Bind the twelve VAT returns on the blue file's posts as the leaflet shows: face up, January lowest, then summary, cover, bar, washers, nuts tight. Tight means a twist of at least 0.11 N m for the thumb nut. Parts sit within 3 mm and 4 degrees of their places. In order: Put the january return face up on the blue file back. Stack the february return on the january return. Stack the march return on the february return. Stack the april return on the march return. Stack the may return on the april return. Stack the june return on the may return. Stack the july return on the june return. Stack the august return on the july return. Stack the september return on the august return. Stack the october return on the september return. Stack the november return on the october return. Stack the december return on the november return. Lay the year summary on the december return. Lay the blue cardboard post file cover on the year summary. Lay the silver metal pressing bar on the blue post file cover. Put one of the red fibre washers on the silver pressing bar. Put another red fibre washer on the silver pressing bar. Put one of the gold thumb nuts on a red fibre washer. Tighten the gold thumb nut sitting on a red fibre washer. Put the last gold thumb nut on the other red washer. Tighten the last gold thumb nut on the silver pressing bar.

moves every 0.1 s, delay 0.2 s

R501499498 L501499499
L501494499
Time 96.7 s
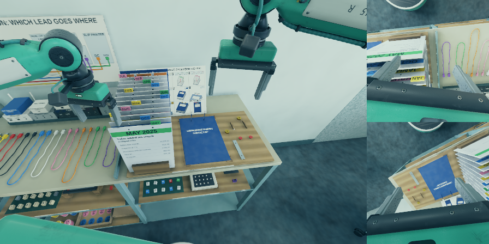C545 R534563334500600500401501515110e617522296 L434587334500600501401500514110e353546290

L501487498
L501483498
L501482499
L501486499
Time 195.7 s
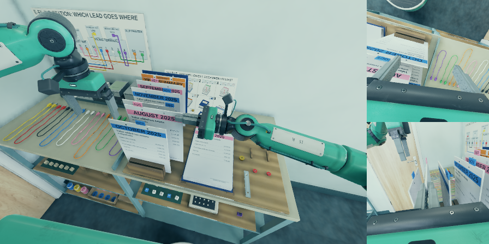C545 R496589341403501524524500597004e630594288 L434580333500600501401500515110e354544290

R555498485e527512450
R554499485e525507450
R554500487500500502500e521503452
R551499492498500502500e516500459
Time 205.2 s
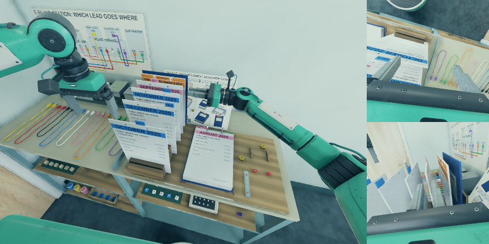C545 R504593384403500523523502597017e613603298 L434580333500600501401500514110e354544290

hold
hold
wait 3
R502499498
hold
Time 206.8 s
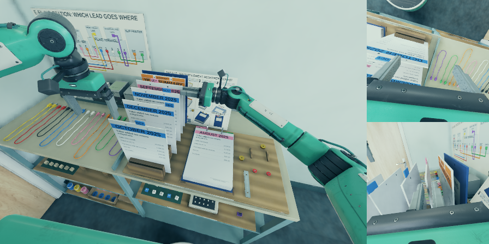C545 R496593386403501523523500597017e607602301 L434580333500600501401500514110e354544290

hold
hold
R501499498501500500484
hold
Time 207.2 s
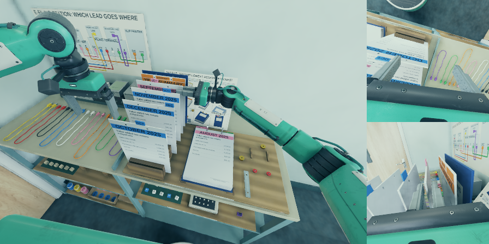C545 R492593387403501523523500597017e604602303 L434580333500600501401500514110e354544290

R501499499
hold
R501497499
R503491498
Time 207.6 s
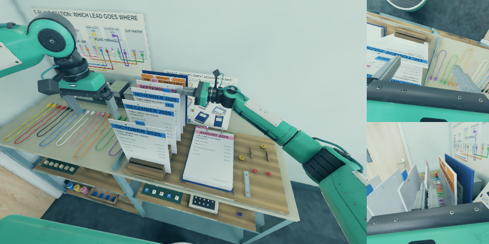C545 R492593387403501523523499597004e604602303 L434580333500600501401500515110e354544290

R507482497e507489502
R514472495e513484501
R523465493e519482497
R535468490e525485491
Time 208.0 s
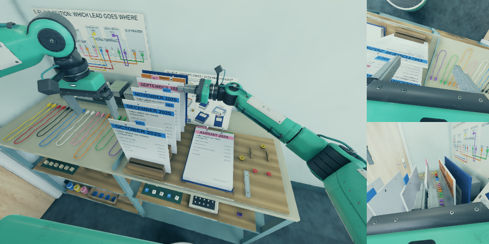C545 R494588386403501523523499597004e606599303 L434580333500600501401500515110e354544290

R545475487e530491483
R551485486e531498478
R553494486501500502500e530503474
R554499486e528505473
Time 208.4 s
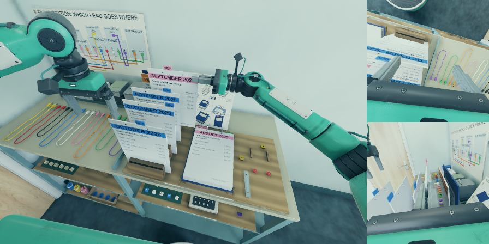C545 R510576382403502523523500597004e618592299 L434580333500600501401500515110e354544290

R554499486e526504472
R554499485e524504472
R553499487500500501500
R545501494495500502500
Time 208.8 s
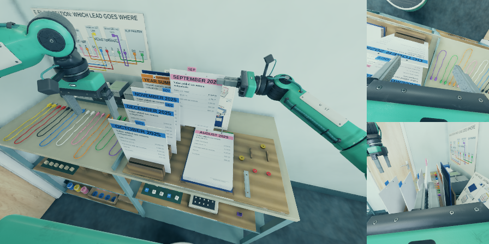C545 R533576377403501523523500597004e631592287 L434580333500600501401500514110e353544290

R535502504490500503500
R523503512486500504500
R515504516483501505500
R511505517482501505500
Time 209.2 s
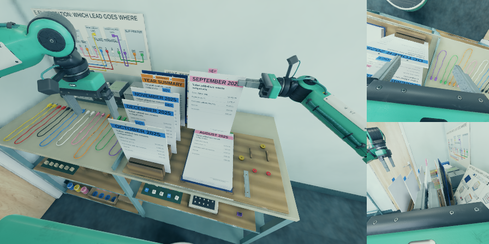C545 R551577377403501523523511597004e638591279 L434580334500600501401500514110e353544291

R512508516482501505500
R513511514482501505500
R512514513482501505500
R511517512482501505500
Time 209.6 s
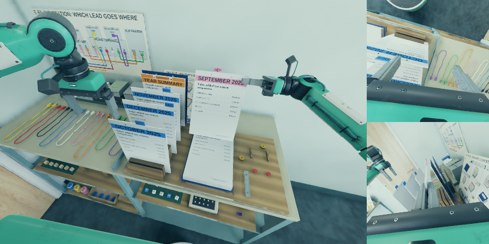C545 R557580384403501524522539589004e637589282 L434580333500600501401500515110e353544290

R509520511482501505500
R507522509482501505500
R505525508482501505500e492502508
R504527506482500505500
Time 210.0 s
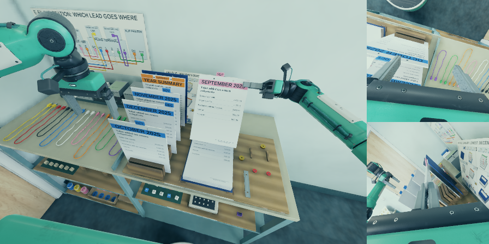C545 R561589390403501524519563575004e634590285 L434580333500600501401500515110e353544290

R502529504482500504500
R501532501482501504500
R500533499482501505500
R499534496481501505500
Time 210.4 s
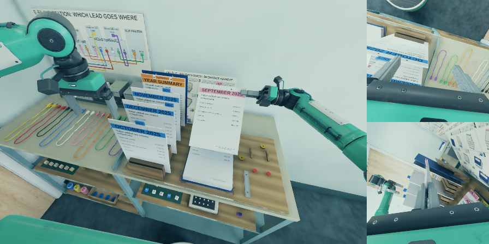C545 R563602392403502524515583554004e631591288 L434580333500600501401500515110e353544290

R499536494481501505500
R499537490482500505500
R498538487482500505500
R497538484481500505500
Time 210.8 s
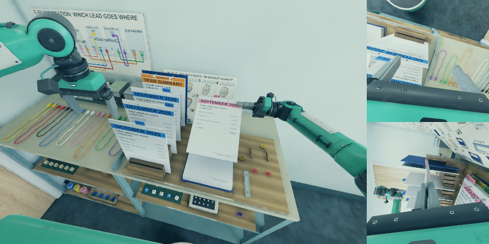C545 R563618391403502525510595529004e629597287 L434580333500600501401500515110e353544290

R496539482481500505500
R497536481483500504500
R497533482485500504500
R497524486489500503500e497507498
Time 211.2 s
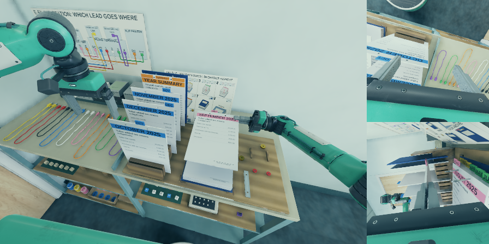C545 R561635384403503524503600501004e628603284 L434580333500600501401500514110e353544290

R498514491493500502500
R500504495496500501500
R500500497
hold
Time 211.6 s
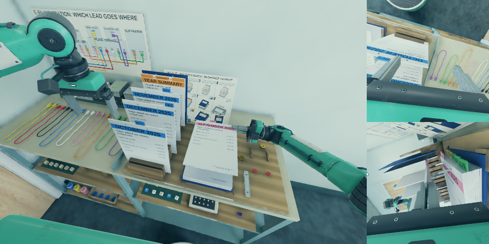C545 R560645379403504524500599487004e628607282 L434580333500600501401500514110e353544290

hold
hold
hold
R499498499
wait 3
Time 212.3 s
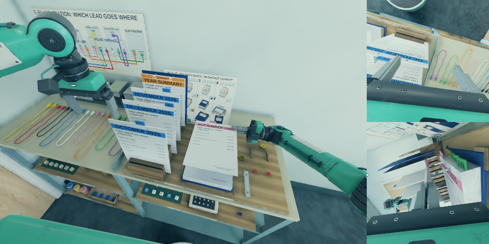C545 R560645379403504524501599486004e628607282 L434580333500600501401500515110e353544290

R500500498
R500503498
R500506498
R500508499
R500509500
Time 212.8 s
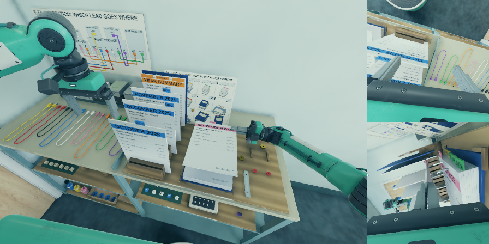C545 R560646379403504524501599486004e627607282 L434580333500600501401500515110e353544290

R500509500
R500508500
R500506500
R500504498501501501500
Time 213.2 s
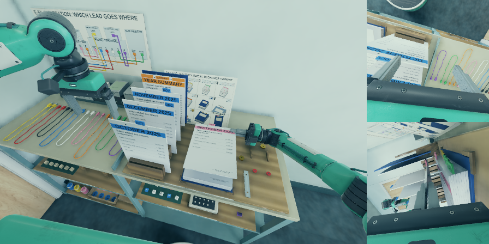C545 R560651379403504523500599487004e625609283 L434580333500600501401500514110e353544290

R500502497503501500500
R500501497509501498500
R500500499514500497500
R500500499509500499500
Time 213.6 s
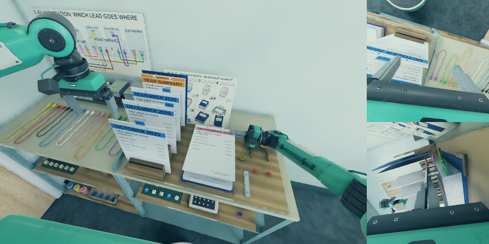C545 R560653379403504524501600491004e624611282 L434580333500600501401500514110e353544290

hold
hold
R500498499500500501500
hold
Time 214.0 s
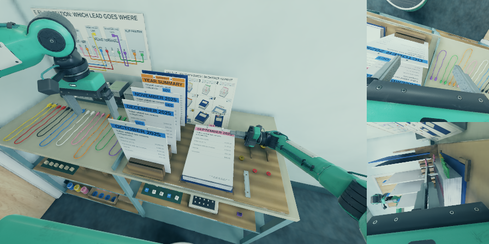C545 R560653379403503524504600503004e624612282 L434580333500600501401500515110e353544290

hold
R500499499500500500525
hold
hold
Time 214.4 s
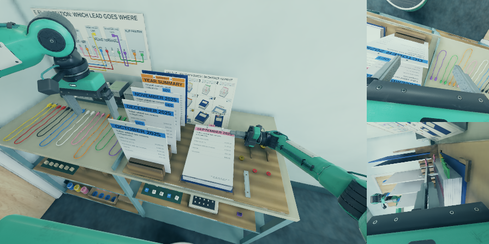C545 R560653379403503524504600503004e623612282 L434580333500600501401500515110e353544290

hold
R501499499
R504498498
R508498496
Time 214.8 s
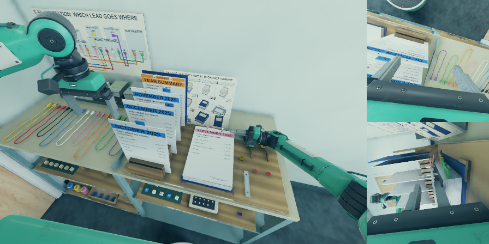C545 R560653379403503524504600503029e623612282 L434580333500600501401500514110e353544290

R515498495
R520499494
R517499495
R512498496501500500496
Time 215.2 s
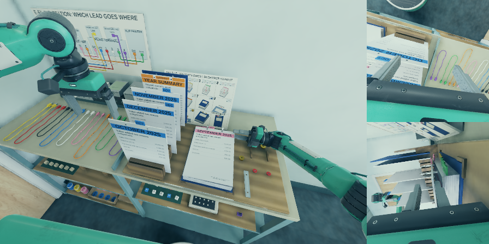C545 R564653378403503524504600503029e625612281 L434580333500600501401500515110e354544290

R507493497502500499500
R503487497504500499492
R502475496508500498500
R500468494512500497500
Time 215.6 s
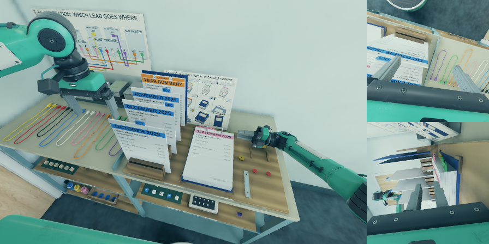C545 R569651377403504524505600505017e627611279 L434580333500600501401500514110e353544290

R488468487515500496500
R474474480517499496500e515494485
R466476477518499496500
R464478477518499496500
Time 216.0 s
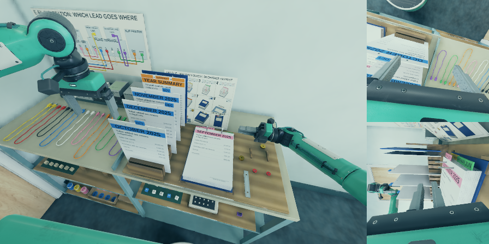C545 R565639373403504525510597524017e634607274 L434580333500600501401500515110e353544290

R464478476518500496500
R464479476518500497500
R465479476517499497500
R465479476517499496500
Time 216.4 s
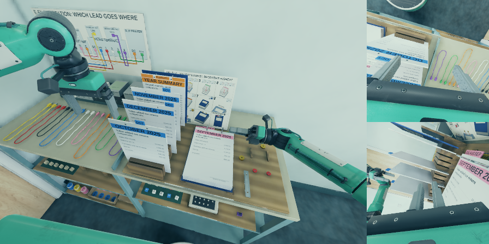C545 R550629363403503525515586549017e639606267 L434579334500600501401500514110e353544290

R464478476518500496500
R464478476518499496500
R464479476518499496500
R464478476518499496500
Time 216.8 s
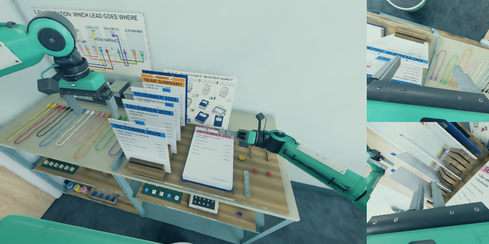C545 R534621353403502525519568570017e640608264 L434579334500600501401500515110e353544291

R464479476517499496500e496499507
R464478476517500496500e495497510
R464479475518500496500e494498512
R464479475518499496500e493496516
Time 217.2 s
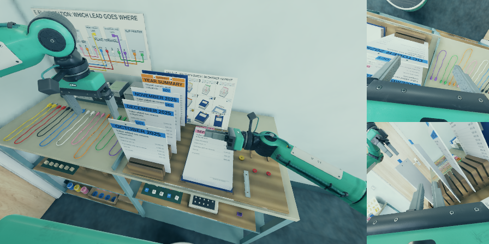C545 R518612343403501524522546586017e639609265 L434580334500600501401500515110e354544291

R464479476518499496500e492491521
R464479478517499496500
R465484484516499496500
R467489491514500497500
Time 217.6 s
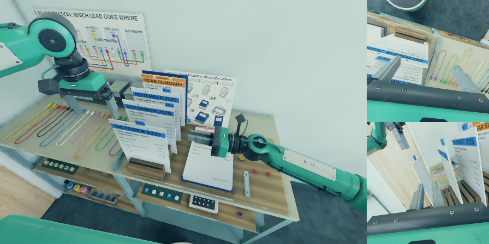C545 R502603333403500524524519595017e636606272 L434580334500600501401500514110e354544291

R475494496510500498500
R485497500506500499500
R494499500
hold
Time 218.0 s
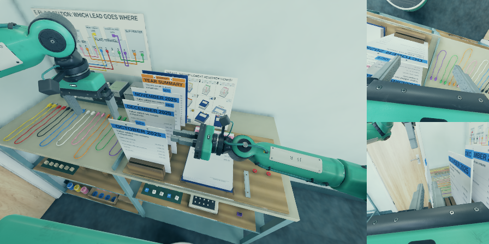C545 R490599330403500524524501597017e630600284 L434580334500600501401500514110e354544290

R501499499
hold
hold
hold
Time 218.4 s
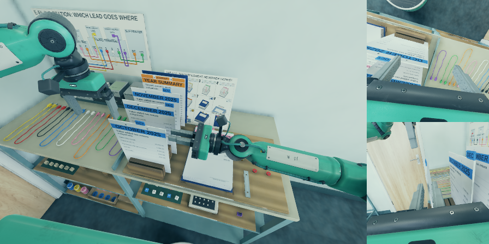C545 R488599330403500524524500597017e629600286 L434580334500600501401500515110e354544291

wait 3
R497500499
R492500501500500499500
R485499503
R481499503
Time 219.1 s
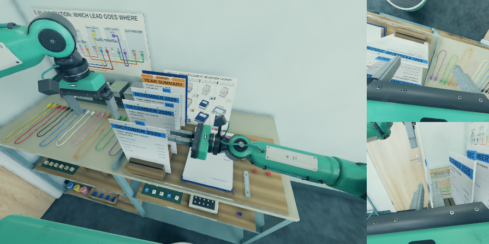C545 R487600330403500524524500597017e628600287 L434580334500600501401500514110e354544291

R483499502
R489499501
R495499500
hold
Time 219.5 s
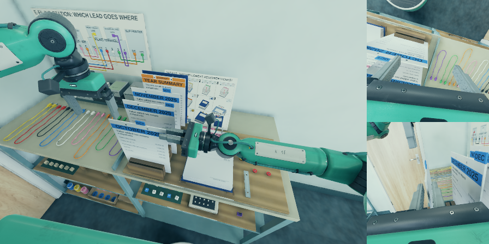C545 R480599332403500524524500597017e623596293 L434580334500600501401500514110e354544290

hold
R501499499500500500483
hold
hold
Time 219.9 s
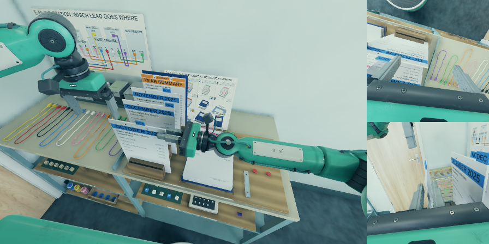C545 R479600332403501524524500597014e621595295 L434580334500600501401500515110e354544291

R501499498
R501498498
R503491498
R508483497
R519475494
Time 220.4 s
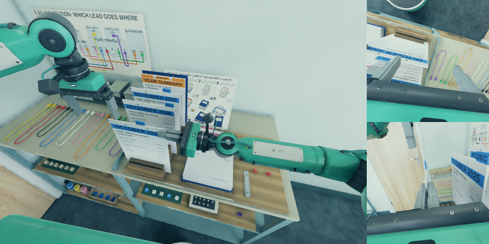C545 R479599332403501524524500597004e622595295 L434580334500600501401500515110e354544290

R530471490
R541476488
R549486487
R552493486501500502500
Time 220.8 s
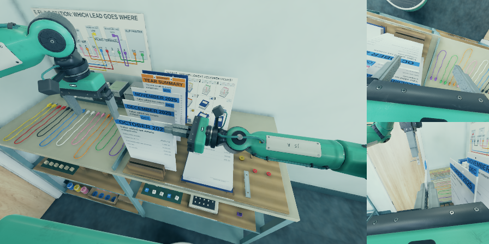C545 R487590330403502524524500597004e629585292 L434580333500600501401500514110e354544290

R553497486
R553499486
R552500486e522515442
R552500486
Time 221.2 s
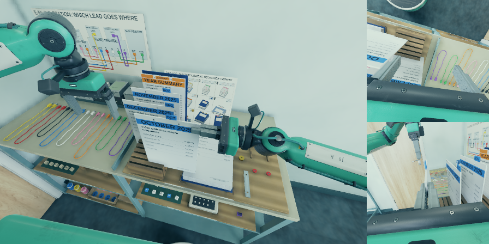C545 R508587325403501524524500597004e644591270 L434580334500600501401500515110e353544290

R550499490500500501500
R542499505494500503500
R531499522488500504500
R522500535484501505500
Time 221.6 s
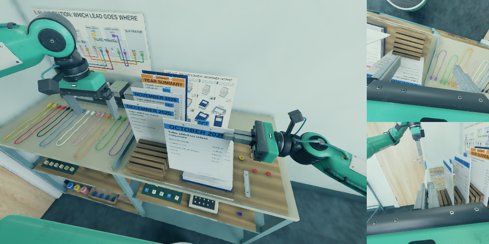C545 R531587320403501523523500597004e654593246 L434580334500600501401500515110e353544291

R518500539483501505500
R517502537483501505500
R518504535483501505500
R517507534482501505500
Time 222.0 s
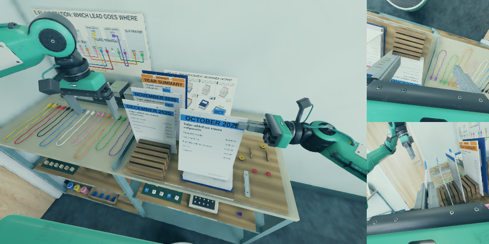C545 R542587333403501523523524594004e653593248 L434580334500600501401500514110e353544291

R517510534482501505500e493499521
R515514533482501505500
R514516532483501504500
R511518530483501504500
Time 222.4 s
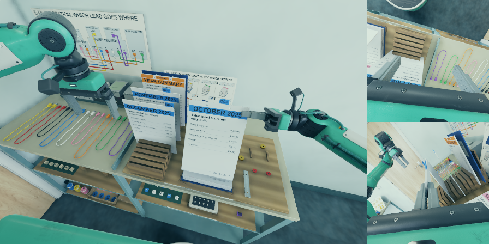C545 R550591349403501523521550584004e651592256 L434580334500600501401500514110e353544291

R509520528482502505500
R508523526482502505500
R507525525482501505500
R506527522482501505500
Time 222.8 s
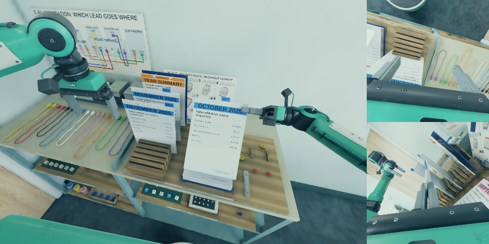C545 R555599362403502524518572567004e646594265 L434580334500600501401500515110e353544290

R505528519482501504500
R504530517482501504500
R504531514482501505500
R504532511482501505500
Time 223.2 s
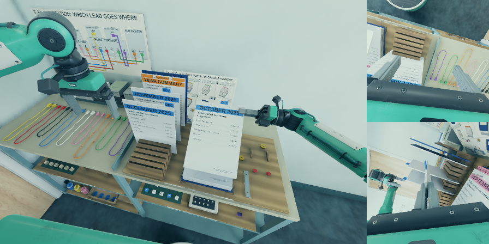C545 R558611373403502524513588545004e641597272 L434580333500600501401500515110e353544290

R503533509482500505500
R502534505482500504500
R501534502482501504500e487508510
R501532500483501504500e488507509
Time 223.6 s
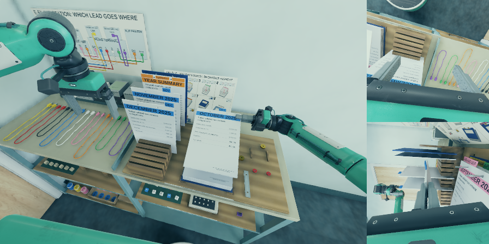C545 R560626378403502524507598519004e634601278 L434580333500600501401500515110e353544290

R501529500484501504500
R500522499488500503500
R500512499493500502500
R500505499496500501500
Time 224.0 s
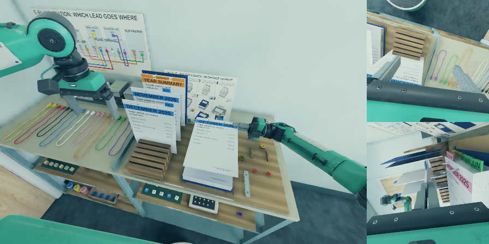C545 R560641379403504524502600494004e629605281 L434580333500600501401500515110e353544290

hold
hold
R500498498500500502500
hold
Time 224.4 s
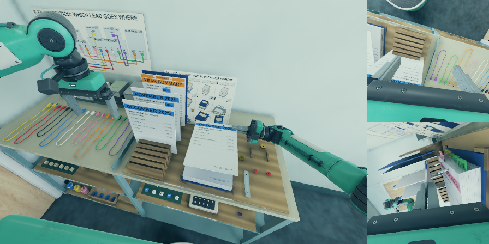C545 R560645379403504524501599487004e628606282 L434580333500600501401500514110e353544290

hold
R500498499499500501500
hold
R500500499
R499502498
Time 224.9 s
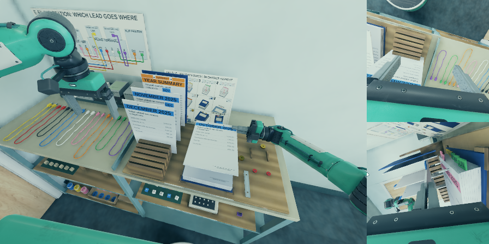C545 R560645379403503524500599487004e628607282 L434580333500600501401500514110e353544290

R499505498
R499507499
R500508499
R500509500500501501500
